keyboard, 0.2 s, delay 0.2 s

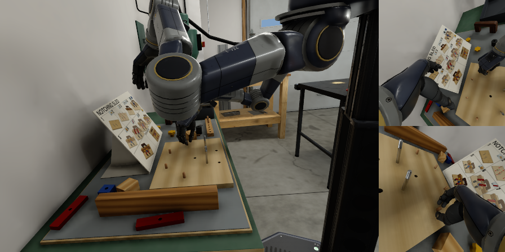R -48 365 835, -8 99 -8, -72 -11 -69, 19, tips 15 30 124, 24 64 125, 6 64 125, -10 40 65, -21 39 59. L -127 82 682, 0 100 0, 72 0 -69, 96, tips 15 12 123, 21 -106 124, 4 -106 125, -13 -107 122, -28 -104 102. Base. Camera 417, -4 33 94, 99 11 0

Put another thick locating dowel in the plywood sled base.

R> d8 r15 w18 z2 index 0 1 0 middle 0 1 0
